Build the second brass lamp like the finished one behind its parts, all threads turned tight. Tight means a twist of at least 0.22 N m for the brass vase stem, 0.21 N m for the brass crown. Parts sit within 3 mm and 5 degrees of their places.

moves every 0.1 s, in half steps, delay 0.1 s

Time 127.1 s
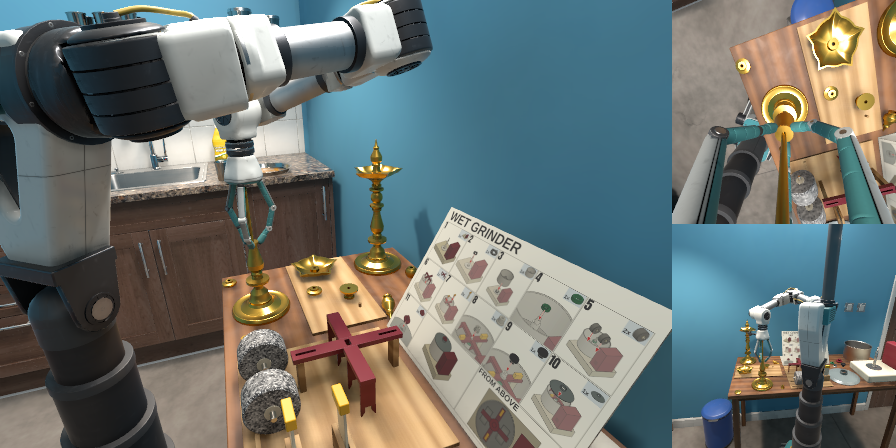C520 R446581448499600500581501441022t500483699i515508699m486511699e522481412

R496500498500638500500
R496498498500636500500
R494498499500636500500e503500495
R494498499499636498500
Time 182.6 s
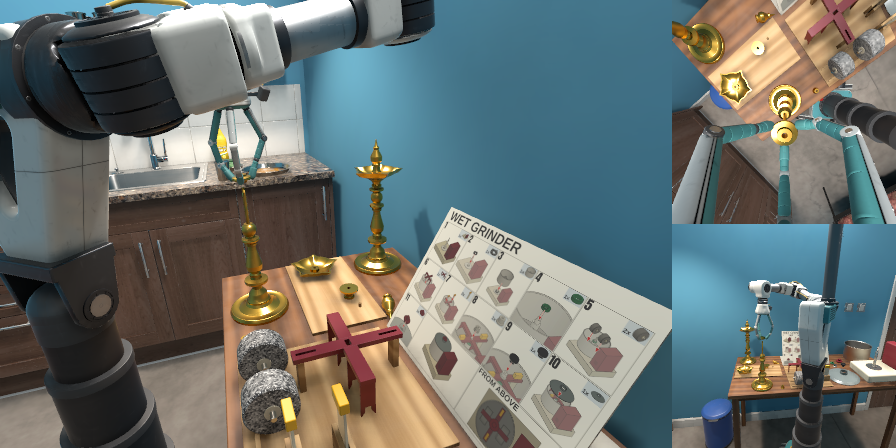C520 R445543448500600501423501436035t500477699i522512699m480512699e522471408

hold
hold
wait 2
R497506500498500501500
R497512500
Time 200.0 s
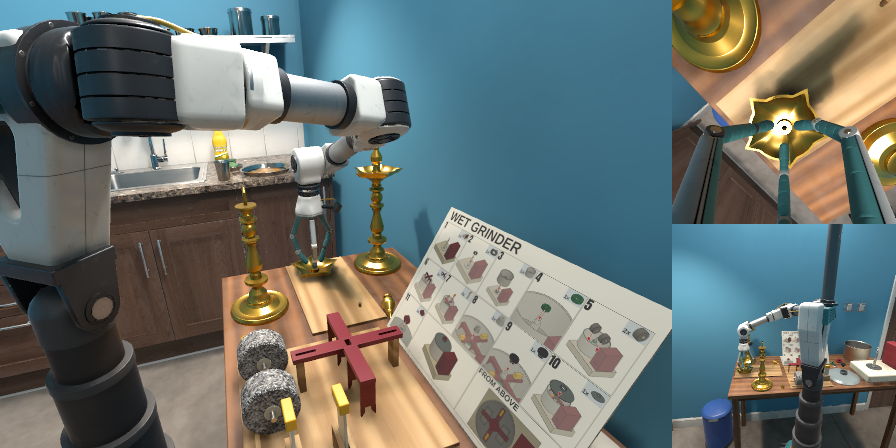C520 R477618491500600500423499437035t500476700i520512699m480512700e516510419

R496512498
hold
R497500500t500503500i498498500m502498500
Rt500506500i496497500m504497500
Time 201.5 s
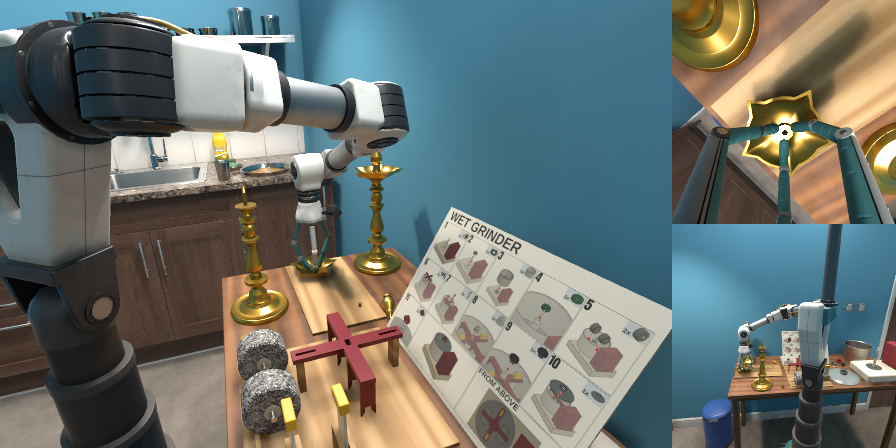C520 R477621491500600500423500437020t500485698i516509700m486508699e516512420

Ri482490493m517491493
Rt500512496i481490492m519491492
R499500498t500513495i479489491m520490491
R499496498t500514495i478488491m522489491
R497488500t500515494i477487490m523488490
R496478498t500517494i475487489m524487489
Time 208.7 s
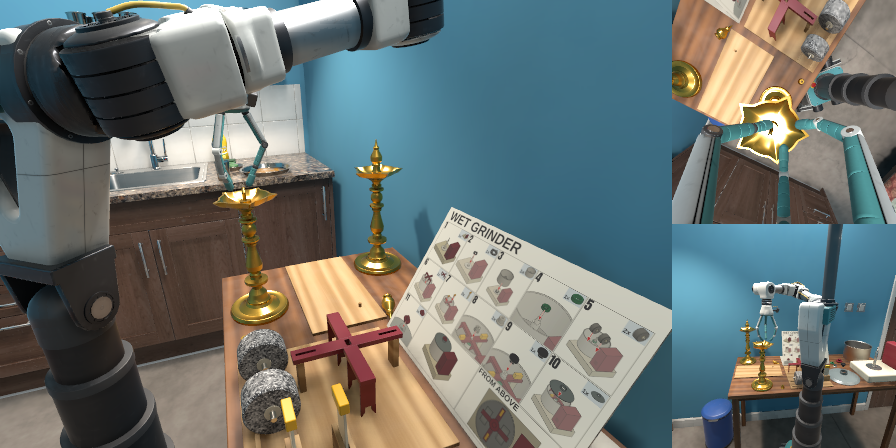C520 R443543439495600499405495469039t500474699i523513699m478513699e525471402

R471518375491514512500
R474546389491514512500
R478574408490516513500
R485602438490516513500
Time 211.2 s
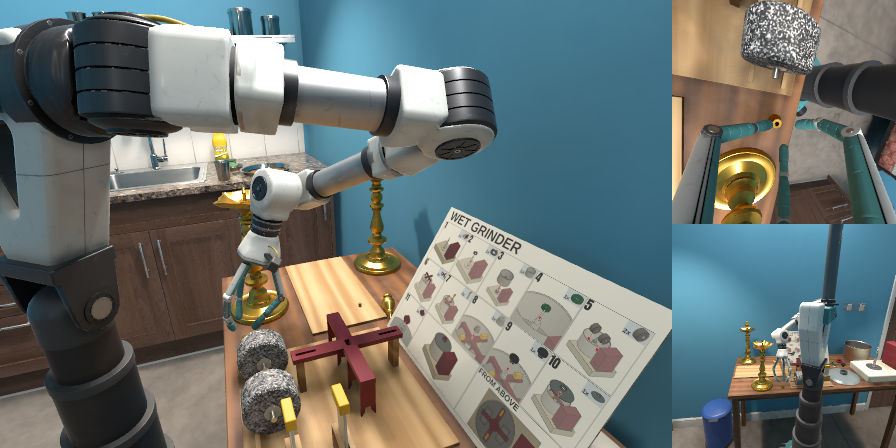C520 R444613413468594489405468503039t500474699i523513699m478513699e536510378

R497560500t500507498i490494497m510495497e494522512
R497552500t500501500i499499500m501500500
R497532500t500505499i495497499m506497499
R497514500500500500500t500498501i504503502m495503502
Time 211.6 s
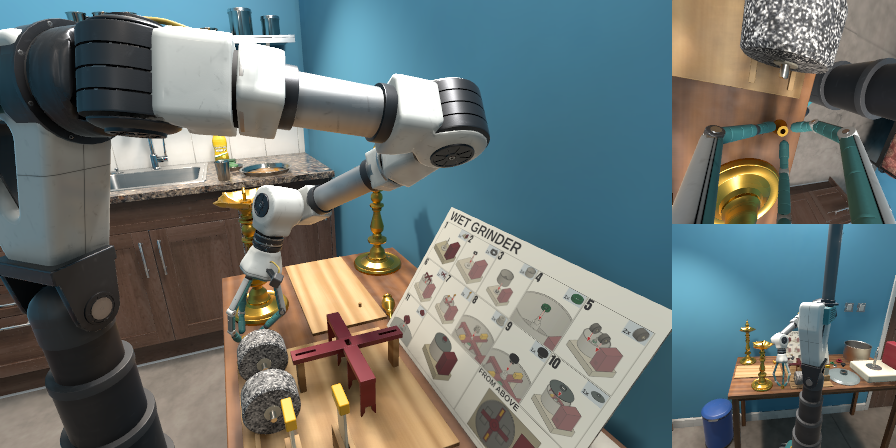C520 R444622414468594489405468503028t500478698i517510698m483510698e535513381

Rt500498501
Rt500500501i500500501m500500501
Rt500504500i496498500
Ri496497500
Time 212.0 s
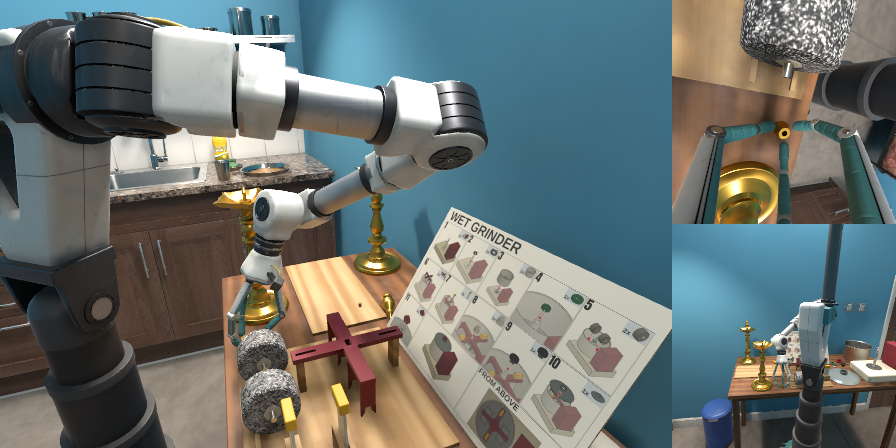C520 R444623414468594488405468503029t500479699i518510699m482510699e534514381

Rt500504500i496498500m504498500
Rt500504500i496498500m503498500
Rt500504500i496498500m503498500
Rt500499500i500499500m504498500
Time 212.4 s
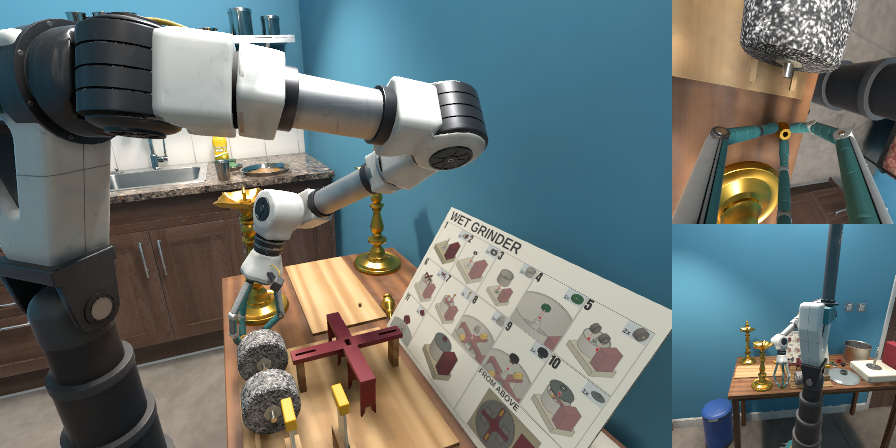C520 R444623414468594488405468503019t500484699i513508700m486508699e534514381

Rt500502499i496497498m504498499
Rt500509497i489493495m510494496
Rt500511497i486492495m512493495
hold
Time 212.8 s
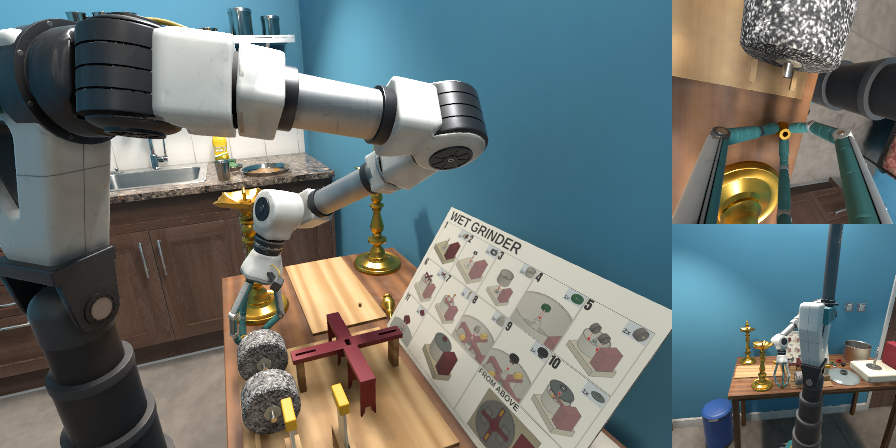C520 R444623414468594489405468503016t500485699i513507699m488507699e534514381

hold
R497496500i486493495
R497492500
R497482500
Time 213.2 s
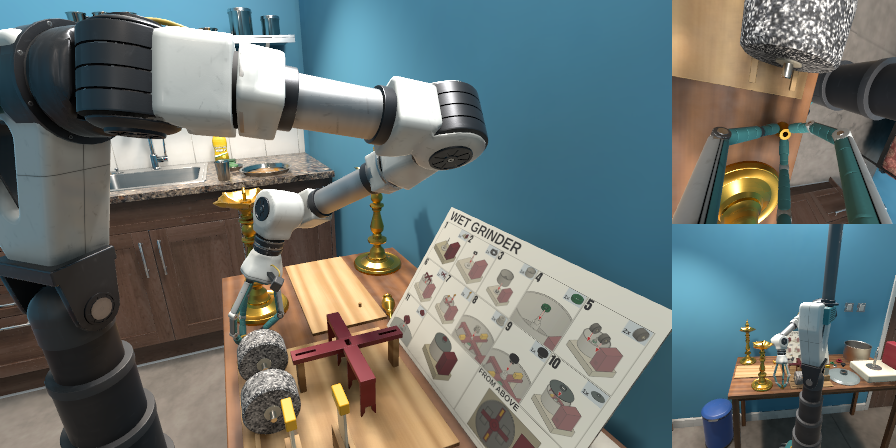C520 R444623414468594489405468503015t500486699i512507699m488507699e534514381

R496472498
R493454498
R486434496
R477406493502500499500e507462489
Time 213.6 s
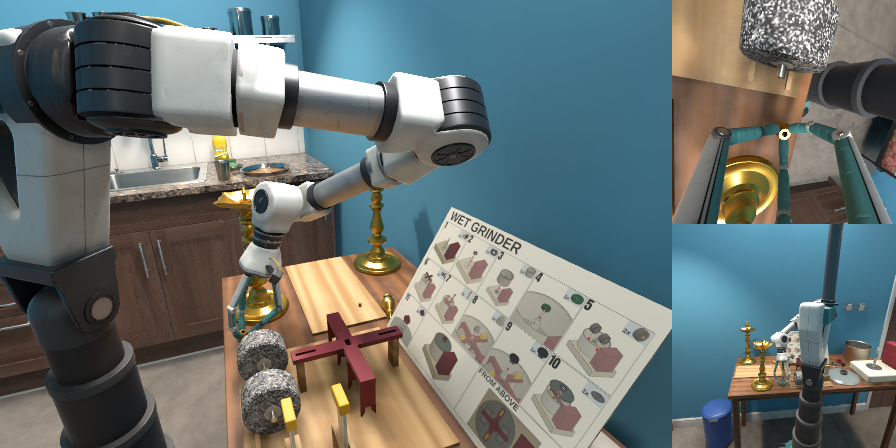C520 R444618413468594489405468503015t500486699i512507699m488506699e535512380

R467386488500500497500m514494494e508454497
R465372487t500510497i484492494m516493494e506448501
R465366487500500497500t500512496i482491493m518491493e502448503
R470364491500500497500i481491492m518491492e502442503
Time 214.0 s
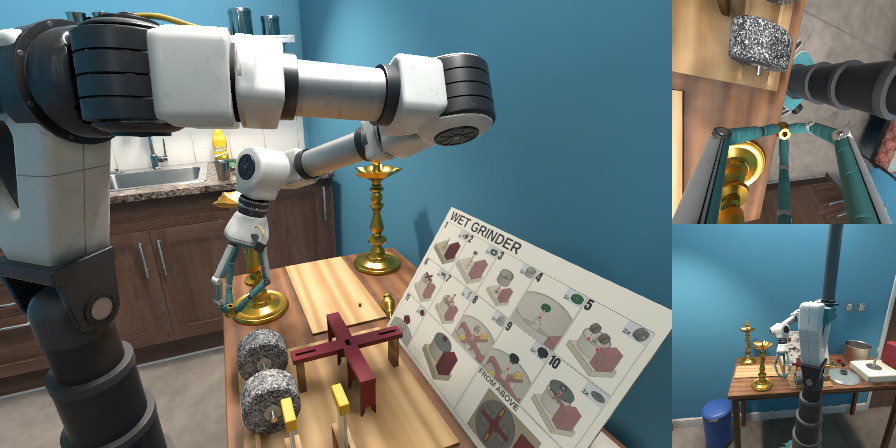C520 R439599412469594489405469503014t500486698i512507699m488507699e536505381

R475362491502500496500
R483362495
R489362496500500497500
R493362498499500496500
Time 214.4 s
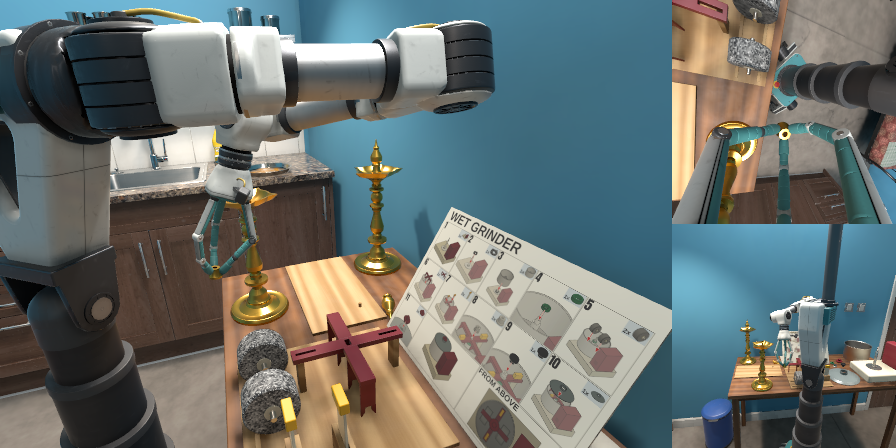C520 R436576411471595491404471503014t500487698i512507699m488507699e536495382

R494362499
R497364510501498494500e497432492
R501370524
R509388554502500496500
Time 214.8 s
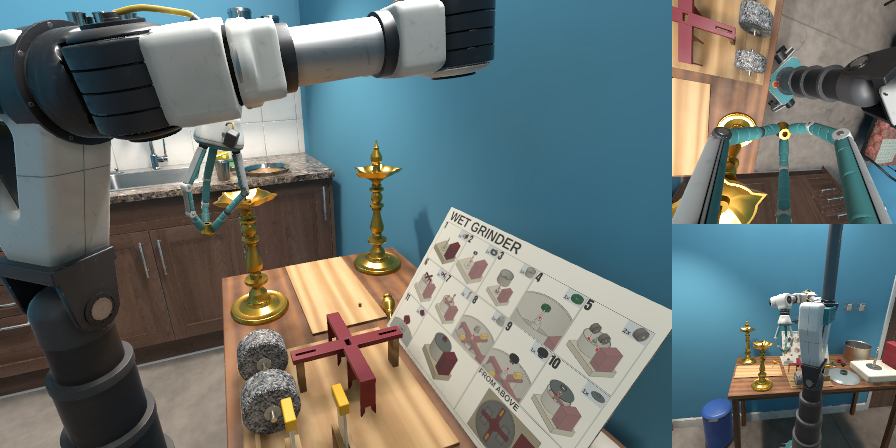C520 R436553412474596491404474503014t500487698i512507699m488507699e535485382

R514412583502500496500
R521444608
R525470623502500496500
R526488627i481491492m519492492e481494548
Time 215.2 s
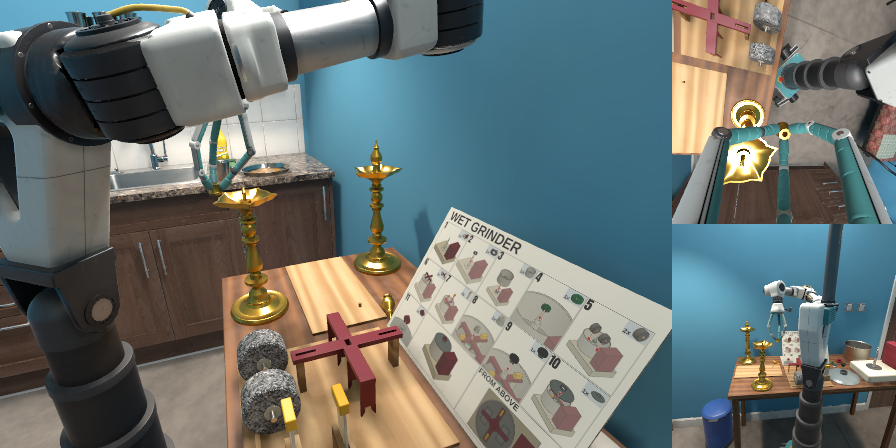C520 R439539426476597492403476502014t500487698i512507699m488507699e533477387

R526498624502500496500
R521508598502500496500
R515518567t500510497i482493493m517493493
R506516533t500511496i480492492m519492492
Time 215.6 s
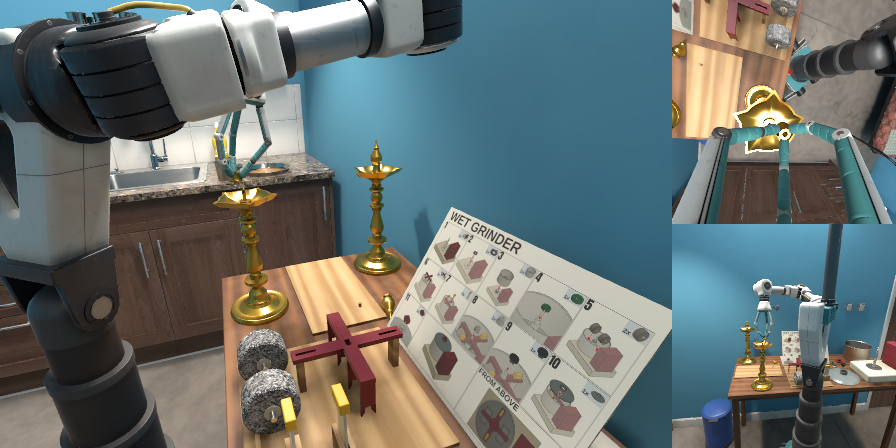C520 R444540445477597491403477502014t500487698i512507699m488507699e529476396

Rt500506498i486495495m514495495
hold
hold
hold
hold
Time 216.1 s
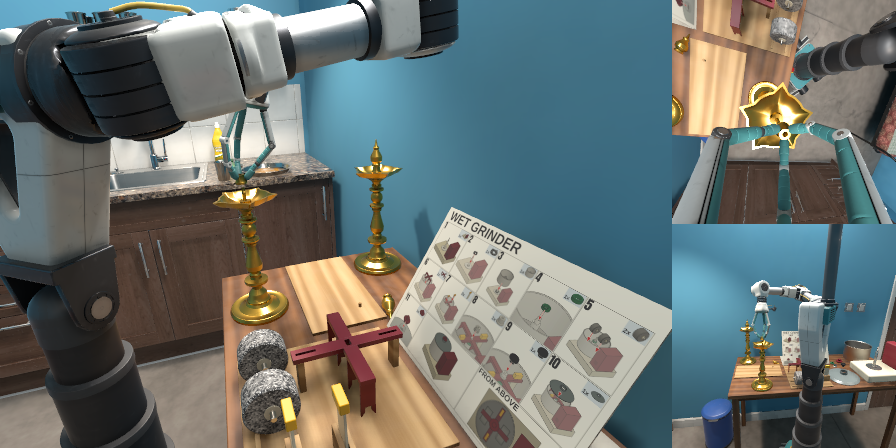C520 R444541448478597492403478502015t500487698i511508699m488507699e529477398

hold
R499504498498500497500
R500512497495500497500
R500516497
R499516498
R497510500
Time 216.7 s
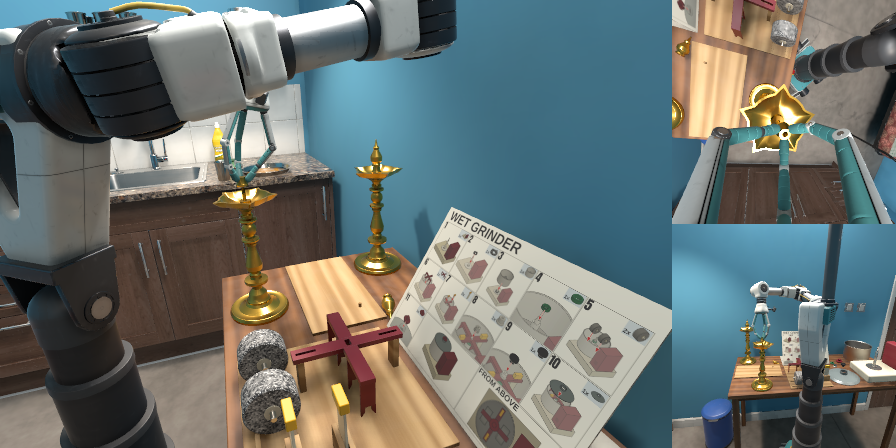C520 R445543448479597490402479502015t500487698i511508699m488507699e528477399

hold
hold
hold
hold
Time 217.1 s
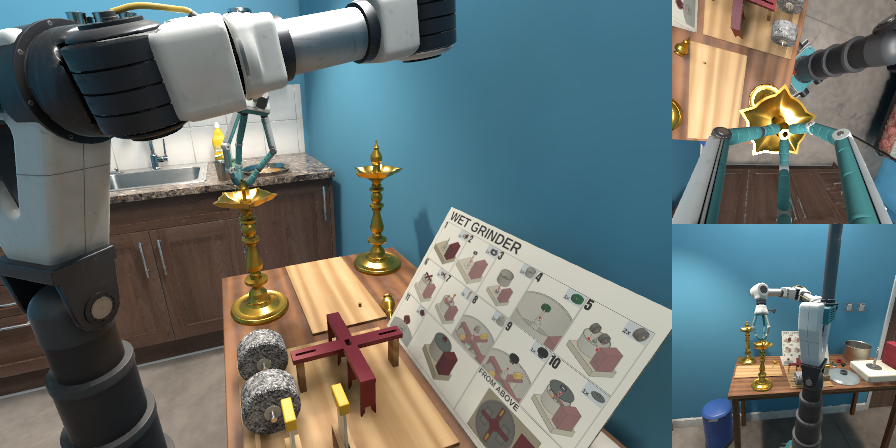C520 R445545448479597490402479503015t500487698i511508699m488507699e528478399

R498516497
R496532498
R496538498
R497528500t500504499i489496496m512496496
R496514498t500501500i496499499m504499499
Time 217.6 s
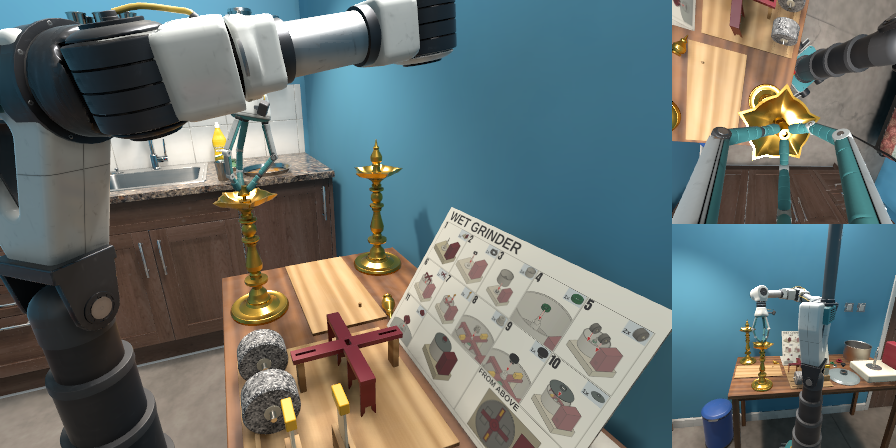C520 R445549448479597490402479503015t500487698i511508699m488507699e529480400

Rt500499500i501500500m499500500
R496500498i501501500m499501500
Rt500499500i501501500m499501500
Rt500498500i502501500m499501500
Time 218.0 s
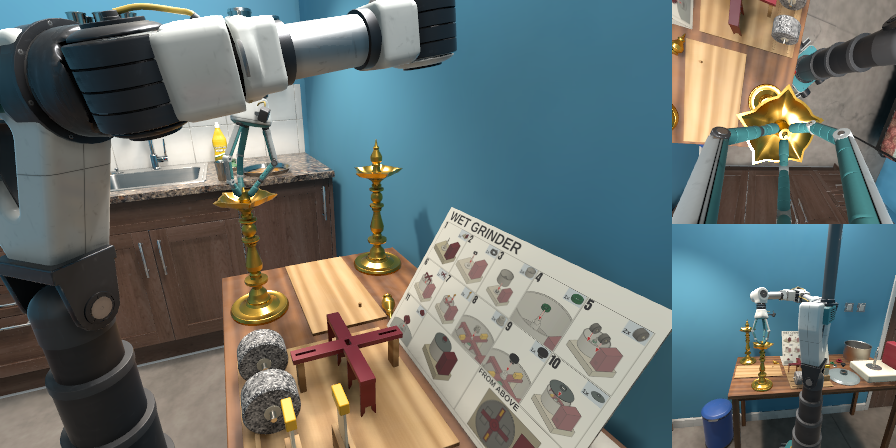C520 R445551448479597490402479503018t500485699i513508699m486508699e529481400

Rt500494500i506503500m495503500
R497498500t500492500i507504500m494504500
Rt500494501m495503500
hold
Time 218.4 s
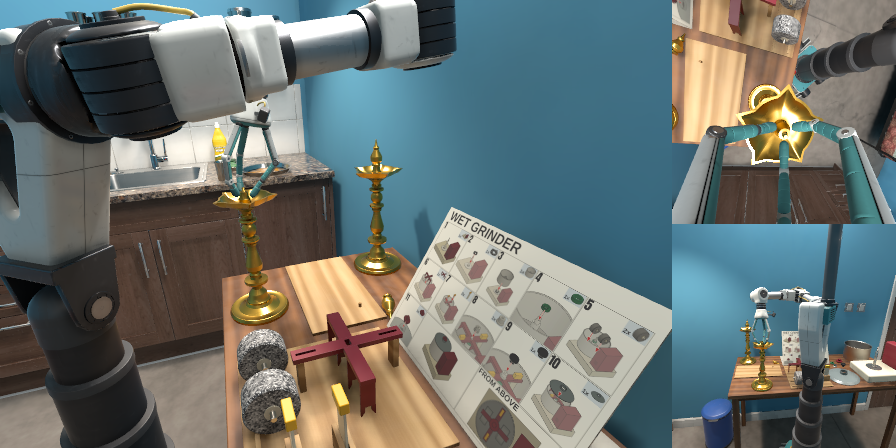C520 R445551448479597490402479503030t500479699i518511699m482511699e529481400

Ri501500500
Rm499500500
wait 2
R502470499t500494500i505503500m495503500
R512446499499500498500t500493500i506504500m494504500
R546438494499500496500i505503500m495503500
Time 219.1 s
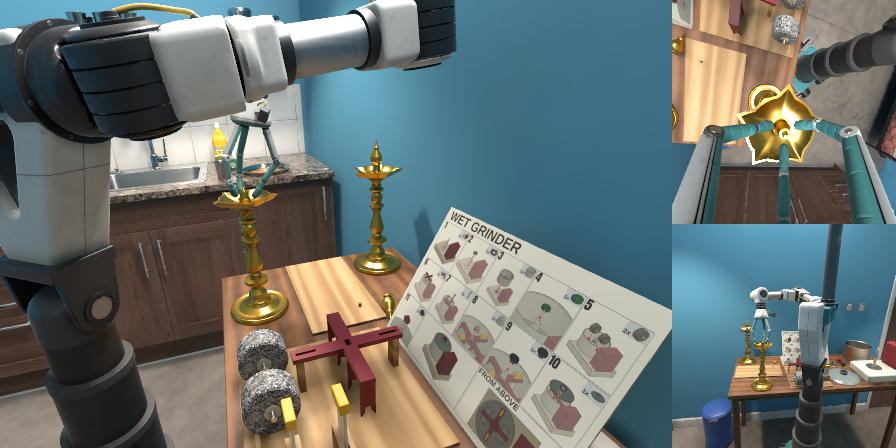C520 R445550448479597490402479503039t500474700i522513699m478513699e529480400

R583452489498500494500
R614484487498500494500e533504416
R624512486497500492500
R620546487498500491500
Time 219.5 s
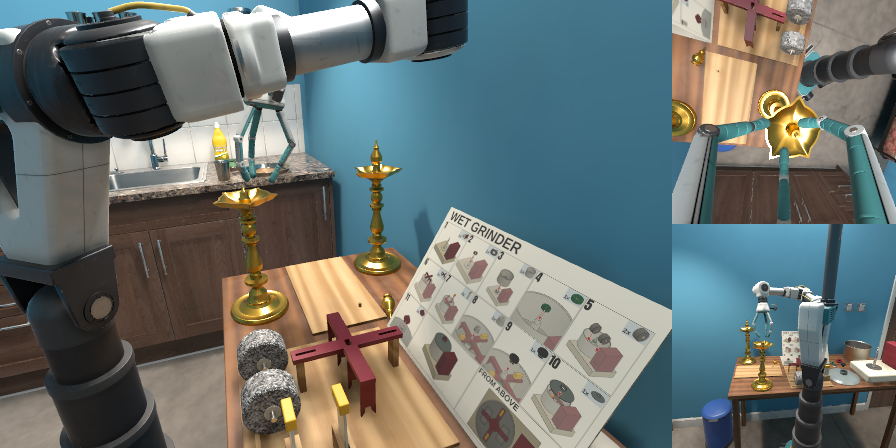C520 R457542447481598489402482503050t500469700i527516699m473516700e532478392

R611570489497498490500
R599590491497498490500
R591600490497500490500
R585604492498500491500
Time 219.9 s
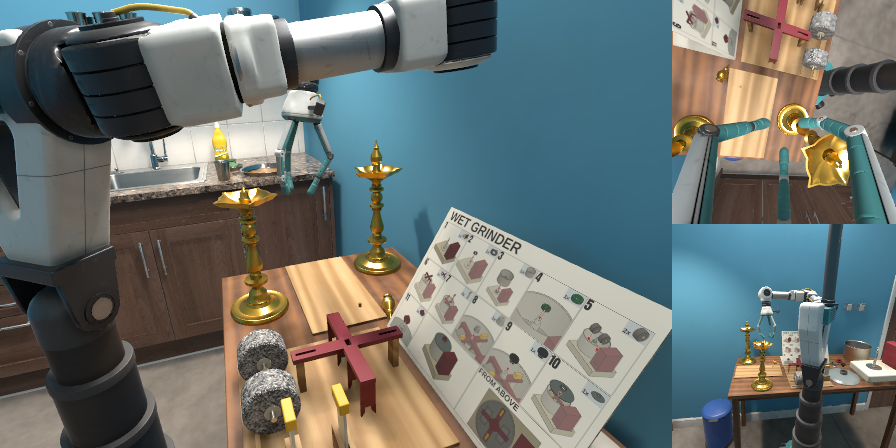C520 R477552445486598488401486502050t500469700i527516699m473516700e536484381

R584606490498500491500
R585606492498500491500e508530465
R584608490500500490500
R585606492500500490500
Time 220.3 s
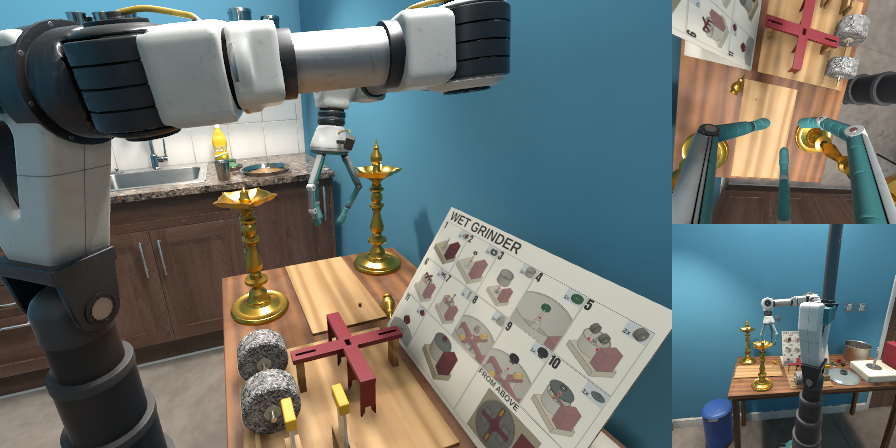C520 R492570444490598486401490503050t500469700i527516699m473516700e538490375

R584608490500498490500
R587606490498500491500
R584606490498500491500
R582604491498500491500
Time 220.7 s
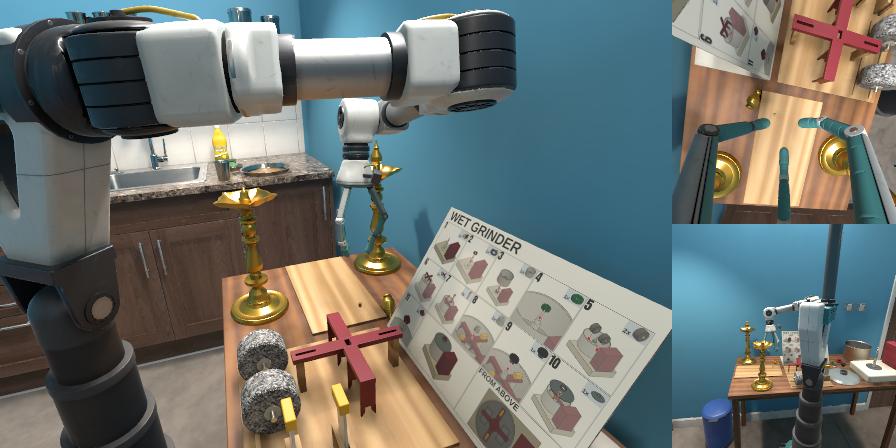C520 R507589443495599485400495502050t500469700i527516699m473516700e538495372

R578600492e498528504
R561586493499498493500e497524510
R538568496e497520510
R515542496e499510506
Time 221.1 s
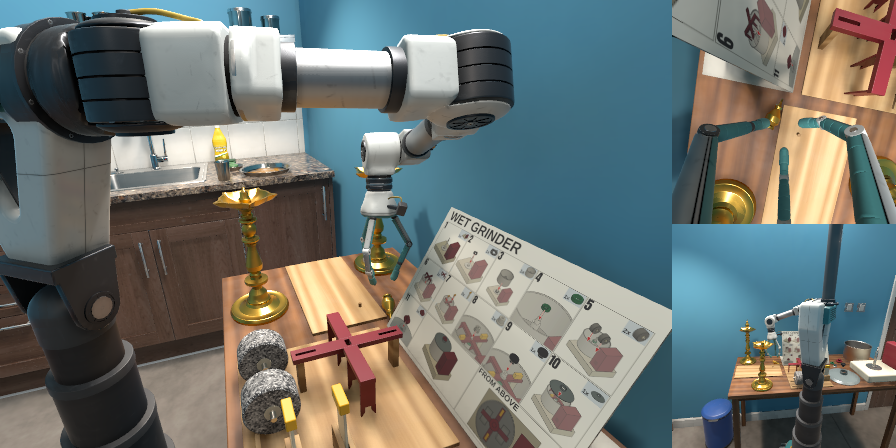C520 R521606442498599484400499502050t500469700i527516699m473516700e538500373

Re500504503
hold
R497496500
hold
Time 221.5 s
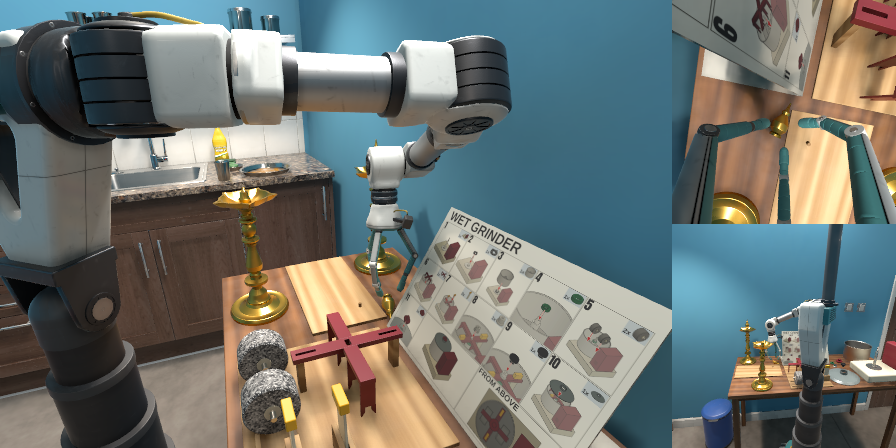C520 R523612441500599484400500502050t500469700i527516699m473516700e538501374

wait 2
R497512500502500499500
R498530501
R498546501502498499500
R498552501
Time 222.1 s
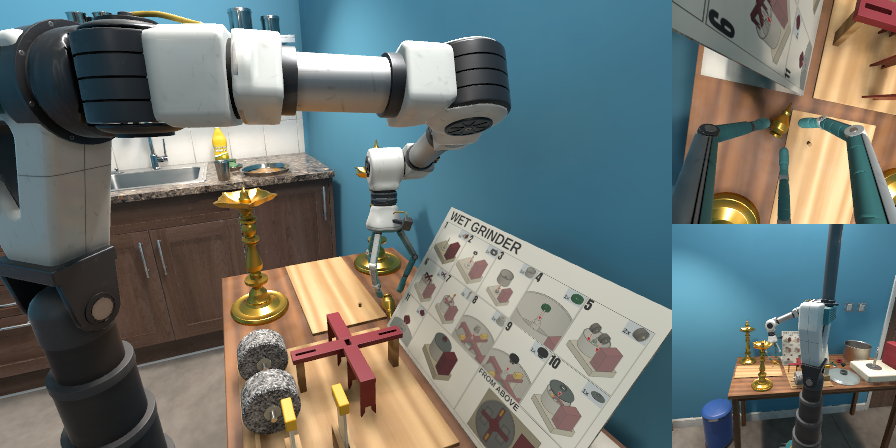C520 R523614441500599484400500502050t500469700i527516699m473516700e538502375

R497544500
R497532500
R497516500
hold
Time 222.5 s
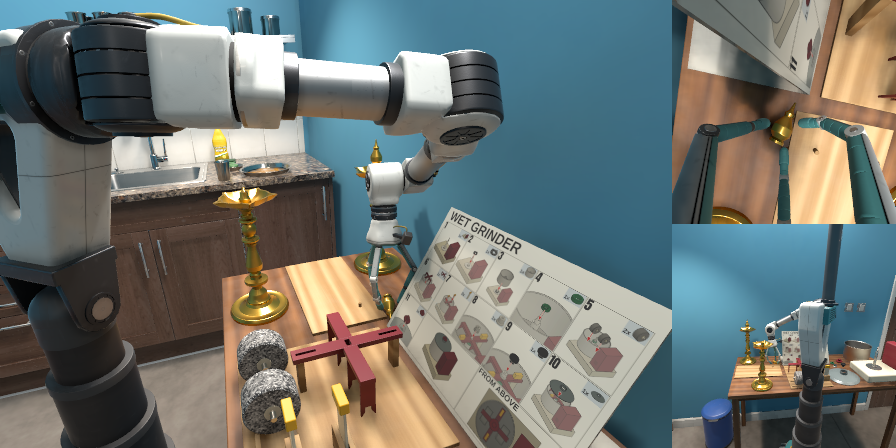C520 R523622442500599484400501501050t500469700i527516699m473516700e537505377

R498500497
Rt500503500i498498500m502499500
Rt500505500i496497500m504497500
Rt500505500i496497500m504497500
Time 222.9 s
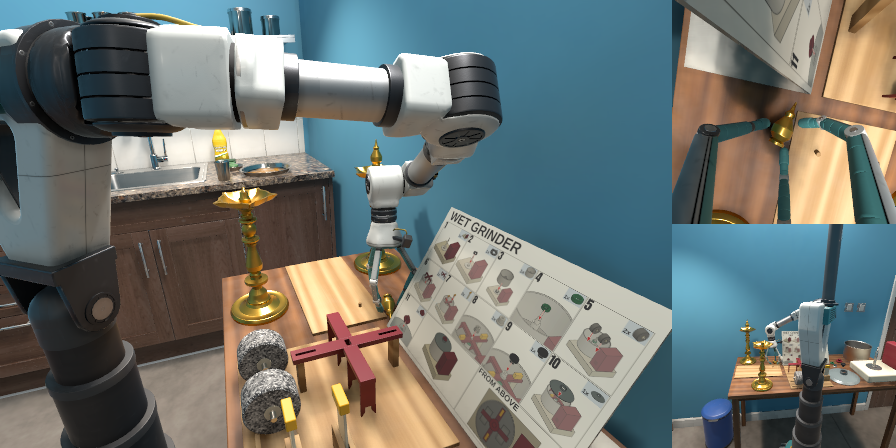C520 R523623442500599485400501501049t500470700i527516699m473516700e537505377

Rt500505500i496498500m504497500
Rt500505500i496498500m504498500
Rt500501500i496498500m504498500
Rt500499500i500499500m504498500
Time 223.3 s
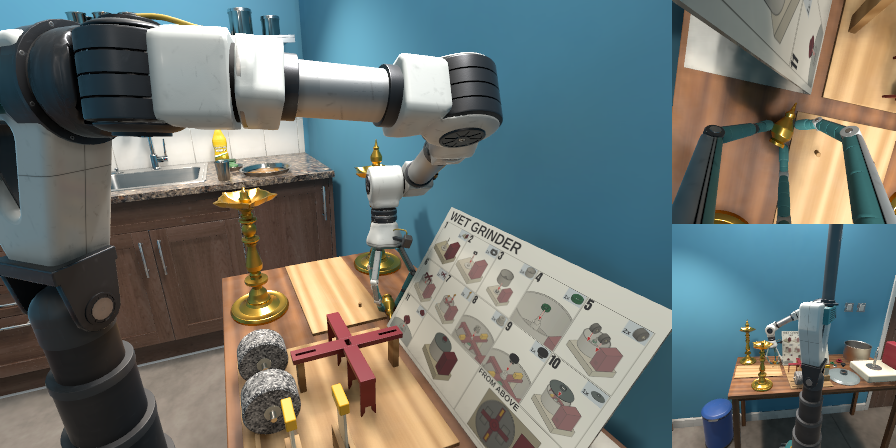C520 R523623442500599485400501501036t500476700i522513700m479512699e537505377

Rm505498500
Rt500502500i499499500m501500500
Rt500507498i492496498m506496498
Rt500512496i485492495m513492495
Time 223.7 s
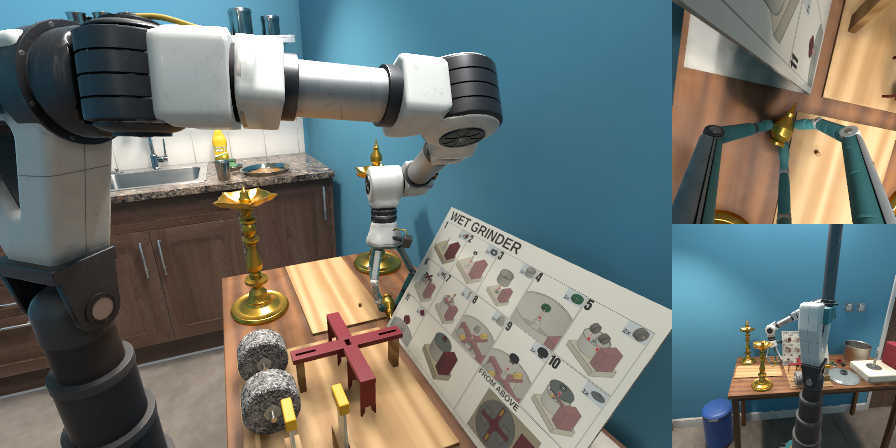C520 R523623442500599485400501501035t500475700i522512700m482511700e537505377

Rt500515495i482489493m518489493
Ri484489494
Rm515489494
Ri486488495m514489494
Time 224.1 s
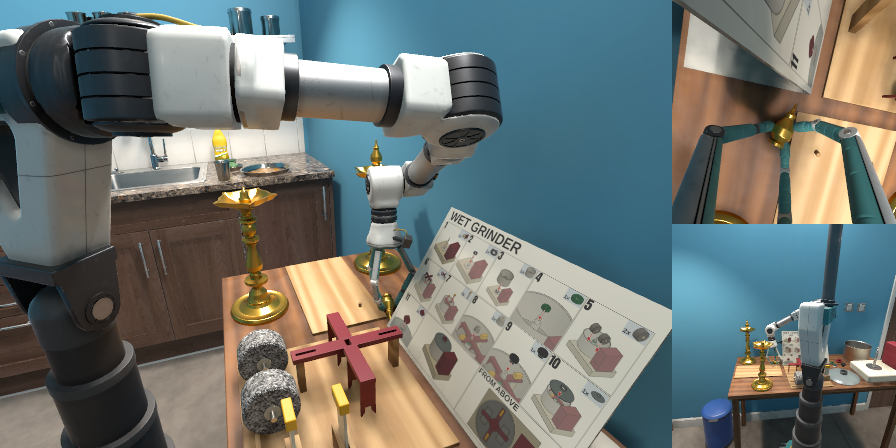C520 R523623442500599485400501501029t500477699i518512699m485511699e537505377

R497496500
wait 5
R499494498i487487495m513488494
hold
hold
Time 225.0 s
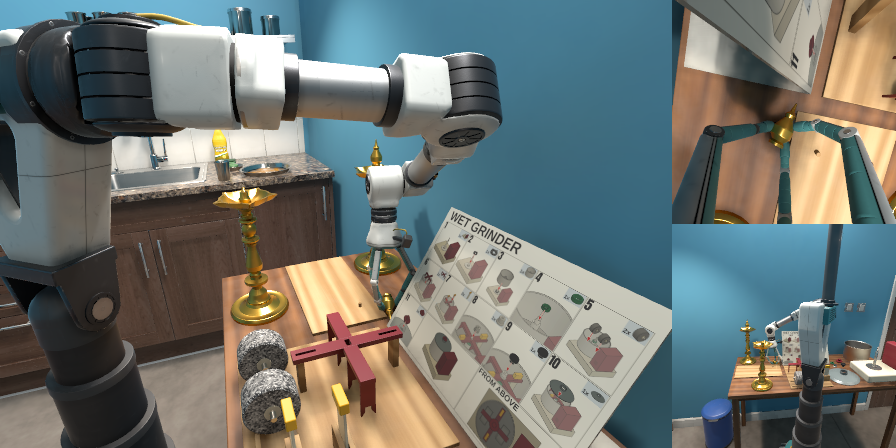C520 R523623442500599485400501501029t500477699i518511699m485510699e537505377

hold
R497494500
R497490500m512488495
R497480500
R498470501500502500500
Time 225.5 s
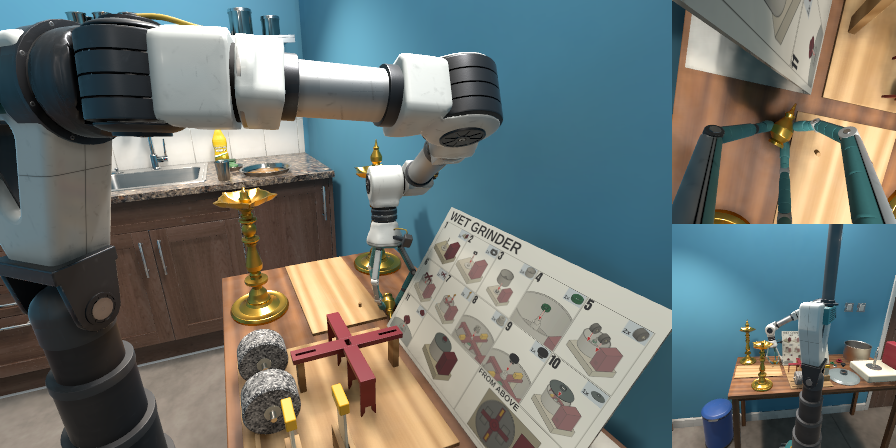C520 R524623442500599485400501501029t500476699i518511699m485510698e537505377

R501460502500512500500
R504452505500524500500
R506450508500542500500i488487495m511488495
R511450511500558500500
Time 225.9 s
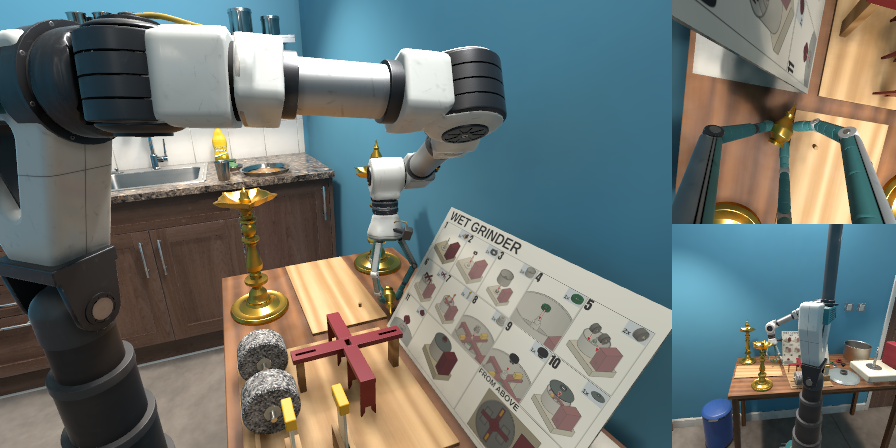C520 R524618442499599485400500507029t500476699i518511699m485510698e537504375

R516460518499568498500
R523468526499572498500
R526484530500572500500
R529496533500572500500e496504518
